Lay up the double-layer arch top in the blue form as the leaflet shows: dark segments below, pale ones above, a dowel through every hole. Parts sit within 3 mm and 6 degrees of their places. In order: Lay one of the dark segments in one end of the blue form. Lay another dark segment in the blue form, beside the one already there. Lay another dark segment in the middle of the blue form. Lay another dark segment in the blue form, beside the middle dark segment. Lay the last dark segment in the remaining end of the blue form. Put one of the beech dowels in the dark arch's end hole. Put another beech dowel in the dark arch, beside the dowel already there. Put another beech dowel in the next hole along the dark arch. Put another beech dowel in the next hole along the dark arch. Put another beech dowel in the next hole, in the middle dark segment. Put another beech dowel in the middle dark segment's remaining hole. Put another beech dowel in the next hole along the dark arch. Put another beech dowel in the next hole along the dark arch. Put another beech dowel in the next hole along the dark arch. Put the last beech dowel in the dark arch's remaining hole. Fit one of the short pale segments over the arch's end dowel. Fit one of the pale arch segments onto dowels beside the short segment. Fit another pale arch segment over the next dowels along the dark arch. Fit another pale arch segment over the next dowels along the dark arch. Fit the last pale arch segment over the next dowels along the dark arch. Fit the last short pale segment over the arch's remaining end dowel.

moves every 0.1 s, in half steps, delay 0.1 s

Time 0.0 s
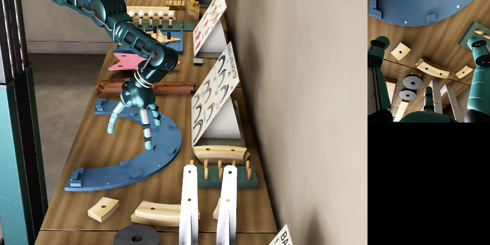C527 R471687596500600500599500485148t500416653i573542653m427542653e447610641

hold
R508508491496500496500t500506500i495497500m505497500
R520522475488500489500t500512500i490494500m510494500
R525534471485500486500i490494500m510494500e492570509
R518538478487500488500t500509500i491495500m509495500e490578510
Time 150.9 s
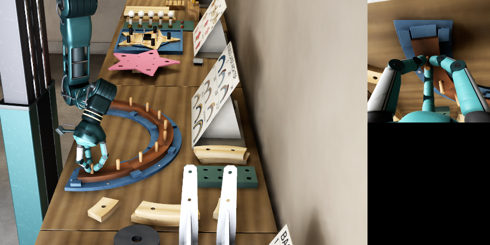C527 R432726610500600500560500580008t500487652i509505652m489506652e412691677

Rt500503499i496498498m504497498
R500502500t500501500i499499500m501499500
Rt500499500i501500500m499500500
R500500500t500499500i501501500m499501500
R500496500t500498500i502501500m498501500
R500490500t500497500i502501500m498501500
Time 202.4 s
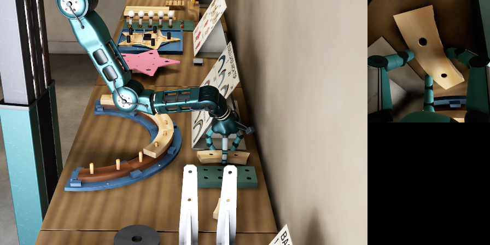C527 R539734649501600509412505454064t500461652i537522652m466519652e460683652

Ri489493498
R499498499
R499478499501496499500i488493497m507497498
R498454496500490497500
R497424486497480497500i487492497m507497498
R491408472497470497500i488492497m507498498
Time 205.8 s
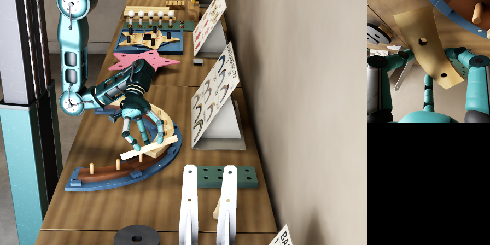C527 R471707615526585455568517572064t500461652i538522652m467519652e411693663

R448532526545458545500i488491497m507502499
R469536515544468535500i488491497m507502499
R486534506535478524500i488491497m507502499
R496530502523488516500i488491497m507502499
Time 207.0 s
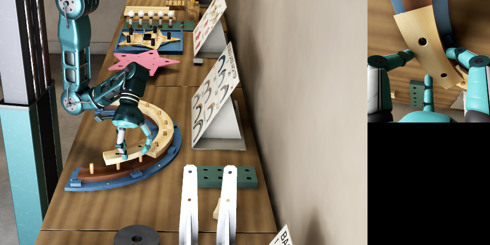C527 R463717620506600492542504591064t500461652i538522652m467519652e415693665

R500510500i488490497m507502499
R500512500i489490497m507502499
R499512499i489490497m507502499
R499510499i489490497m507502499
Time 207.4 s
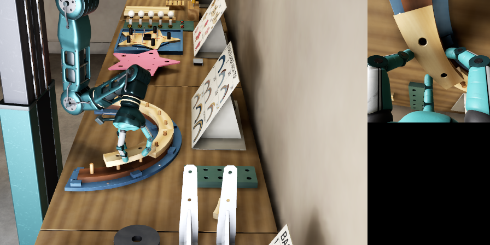C527 R463720620505600492542505591064t500461652i538522652m467519652e414693665

R499510499i488490497m507502499
R500512500i488490497m507502499
R500512500i489490497m507502499
R501512501i489490497m507502499
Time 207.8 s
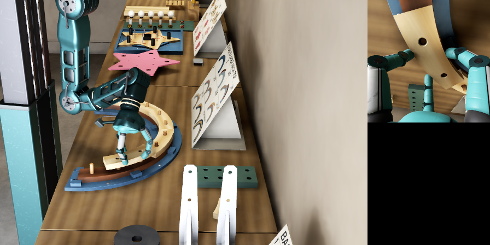C527 R463722620505600493542505591064t500461652i538522652m467519652e413693665

R501510501i489490497m507502499
R500510500i489490497m507502499
R500512500i489490497m507502499
R500512500i489490497m507502499
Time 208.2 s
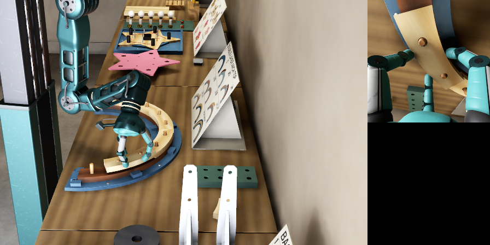C527 R463725620505600493542505591064t500461652i538522652m467519652e412693666

R500510500i489490496m507502499
R500506500i489490496m507502499
Ri489490497m507502499
Ri490490497m507502499
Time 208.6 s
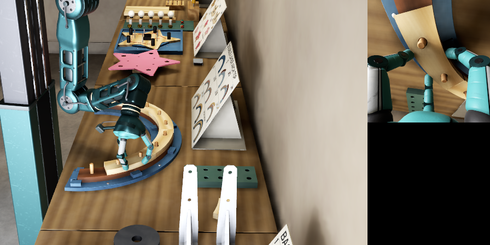C527 R463726620505600492542505591064t500461651i538522652m466519652e412693666

Ri490490497m507502499
R500502500t500503499i492492498m505501499
Rt500501500i497497500m502501500
R500504500t500499500i501500500m499500500
Rt500499500m499501500
R499502501t500498500i501501500m498501500
R499496501t500497500i502501500m498501500
R500490500t500494500i504502500m494503500
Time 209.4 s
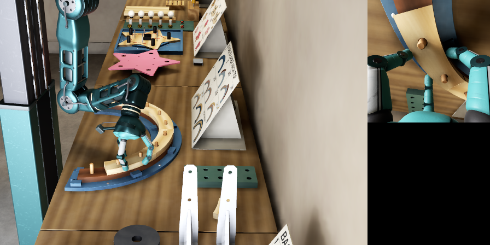C527 R463727620505600493542505591069t500459652i540523652m464521652e411693666

R500474500t500488500i509505500m489506500
R501454499t500488501i509505501m489506501
R511432494496490499500i506503501
R522418485491480497500i502501500
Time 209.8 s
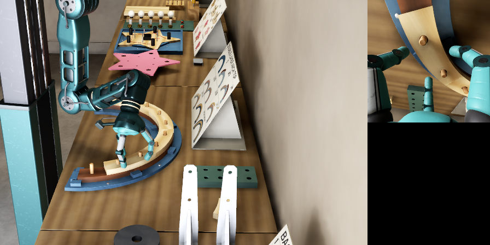C527 R463720620505600492541505591090t500447652i547527652m455526652e415693664

R549420469493476499500m498501500
R575436449497476503500t500499500
R594458435504480507500
R602476429510482510500
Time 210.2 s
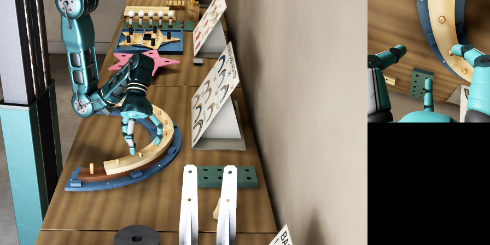C527 R477704610505599491524508597094t500445653i548528652m452527653e434692655

R605490426510482507500
R604496427506480503500
R602498429501478501500
R602498429501476501500
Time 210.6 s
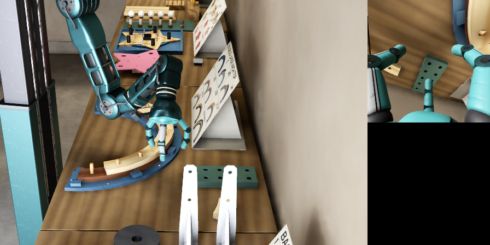C527 R499703595501600497510503599094t500445653i548528652m452528653e454684642

R604500430500476500500
R605502429500476500500
R601502430501478499500
R597502435501480499500
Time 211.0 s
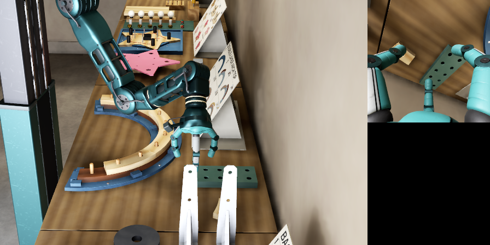C527 R517703582500600498495502600094t500445653i548528652m452528653e468673631

R586504443501482499500
R572506452500484500500
R553512464499488499500
R535520478500490497500
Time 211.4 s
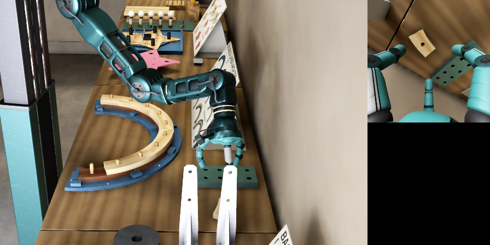C527 R533703570499600500482500598094t500445653i548528652m452528653e478659623

R518520490
hold
hold
hold
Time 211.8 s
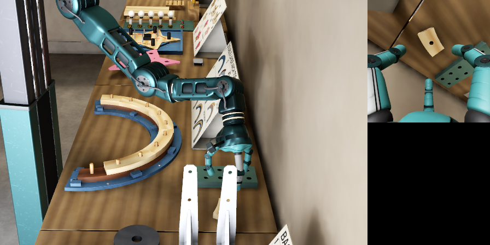C527 R537706568500600500479500598094t500445653i548528652m452528653e479657622

hold
hold
R500508500e499510501
R500522500e500524500
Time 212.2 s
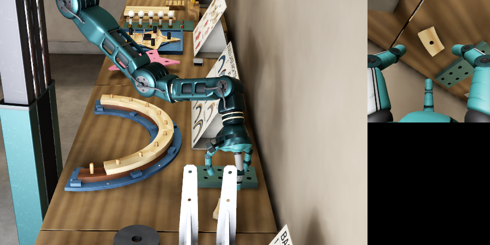C527 R537706568500600500479500598094t500445653i548528652m452528653e479658622

R500540500e500540500
R500552500e499548501
R500558500e499550501
R500556500e499548501
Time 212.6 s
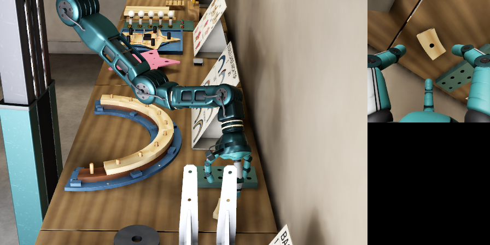C527 R537716568500600500479500598094t500445653i548528652m452528653e479667622

R500548500e499546501
R500544500e500546500
R500536500e500546500
R500522500e500534500
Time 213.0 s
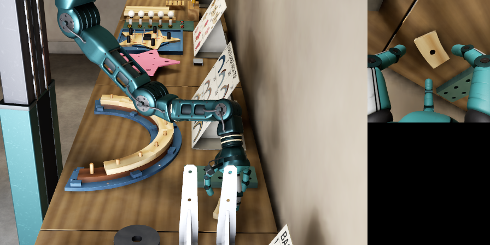C527 R537726568500600500479500598094t500445653i548528652m452528653e479676622

hold
hold
hold
hold
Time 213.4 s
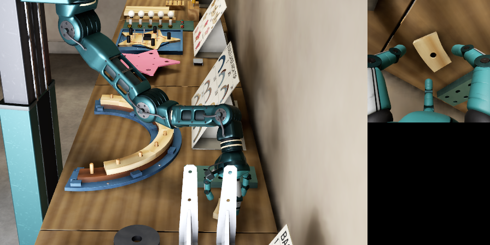C527 R537727568500600500479500598094t500445653i548528652m452528653e479678622

hold
R500518503500498500500t500506500i495497500m505497500
R502532504499496501500t500511500i490494500m510494500
R502536504t500512500i489494500m510494500
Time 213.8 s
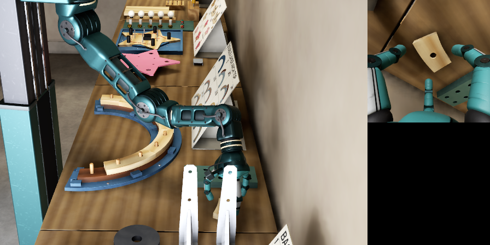C527 R537730569500600500478500597085t500450653i544526652m456525653e479679623

R501528501t500512500i490494500m510494500
R500520500t500502500i498499500m502499500
R500514500t500505499i494496499m506496499
R500508500t500507498i489494497m510494497
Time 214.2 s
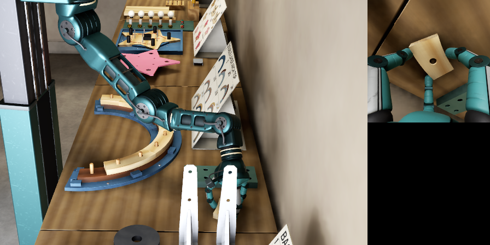C527 R537734569499600499477500597069t500458653i538522652m463521653e479679623

Rt500508498i488493497m511494497
hold
Ri488493498
Ri489493498m507496499
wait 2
R500492500e497496500
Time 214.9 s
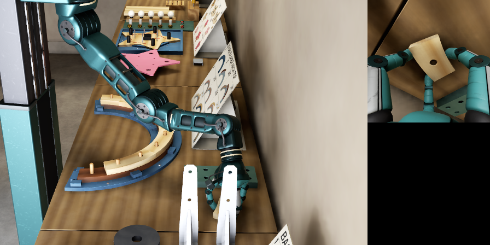C527 R537735569499600499477500597064t500461652i537522652m466520652e479679623

R500478500e497482500
R500462500e497468500
R500450500i488492497m506498498e499460499
R500452500i488492497m506498498e499460499
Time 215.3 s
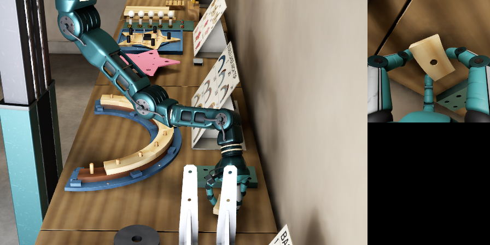C527 R537726569500600499477501597064t500461652i538522652m467519652e479674623

R500456500i488492497m506498498e499460499
R500460500i489492497m506499499e497460500
R500460500i489492497m506499499e499460499
R500464500i489492497m507499499e499462499
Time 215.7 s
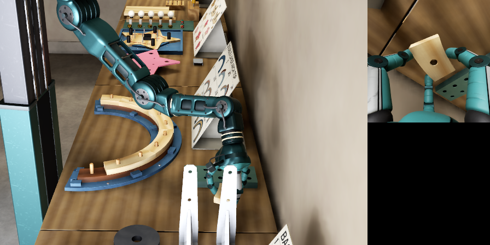C527 R537719569500600499477501597064t500461652i538522652m467519651e479665623

R500464500i489492497m507499499e499462499
R500460500i489492497m507499499e499462499
R500460500i489492497m507500499e497462500
R499464501i489492497m507500499e497462500
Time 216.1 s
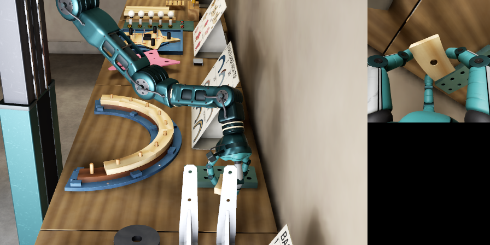C527 R537711569500600499477501597064t500461652i538522652m467519652e479658623

R499470501i489492497m506500499e497460500
R500480500i489492497m506500499e499468499
Ri489492497m506500499e499484499
Ri489491497m506500499
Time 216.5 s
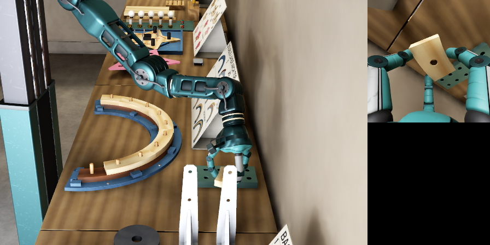C527 R537707569500600499477500597064t500461652i538522652m467519652e479651623

Ri489491497m506501499
Ri489491497m506501499
Ri489491497m506501499
R489498503500502500500i489491497m506501499
R469498512500508500500i489491497m506501499
R444500522500516500500t501504499i489491497m506501499
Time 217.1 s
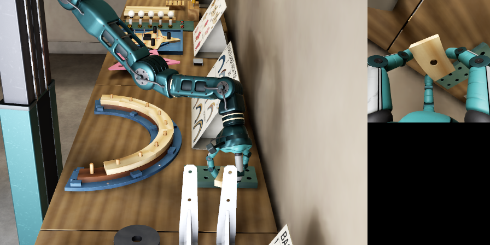C527 R536707569500600499478501598064t500461652i538522652m467519652e477654624

R422500528500524500500i489491497m506502499
R405500534500528500500i489491497m506502499
R391500540501532501500i489491497m506502499
R385500543501534501500i489491497m507502499
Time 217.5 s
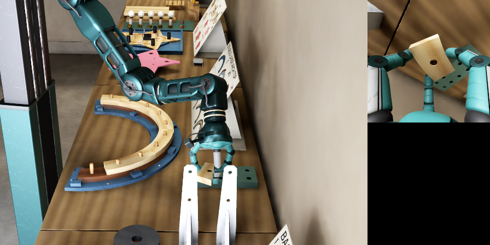C527 R519707575500600499495501600064t500461652i538522652m467519652e464668631

R384500542501536501500i489491497m507502499
R383502543501536501500i489491497m507502499
R383502543501536501500i489491497m507502499
R381500542503536503500i489490497m507502499
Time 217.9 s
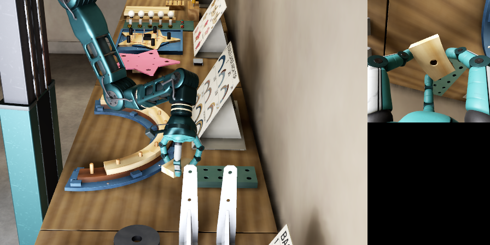C527 R495707585501600499521501598064t500461652i538522652m467519652e449679640

R381500542503536503500i489490497m507503499
R383500543501536501500i489490497m507503499
R384502542500536503500i489490497m507503499
R382502541500534503500i489490497m507503499
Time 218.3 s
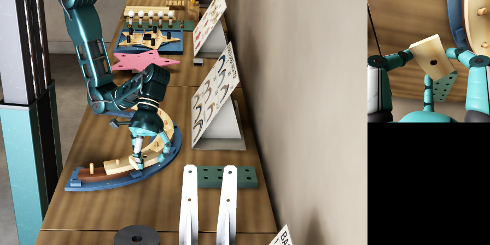C527 R468707595501600499547500588064t500461652i538522652m467519652e435684649

R381502542496532502500i489490497m507503499
R384504542496532502500i489490497m507503499
R390510542500532503500i489490497m507503499
R405522534503532503500i489490497m507503499
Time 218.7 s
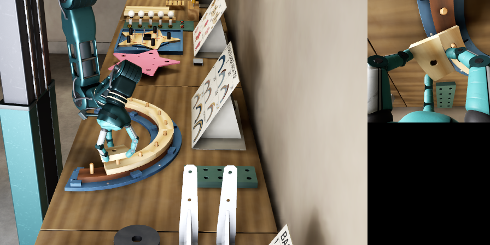C527 R447707602500600497564502577064t500461652i538522652m467519652e421686661

R426536526504530501500i490490497m507503499
R451542517504522501500i490490497m507503499
R476542508503514503500i489490497m507503499
R492534503501508501500i489490497m506503499
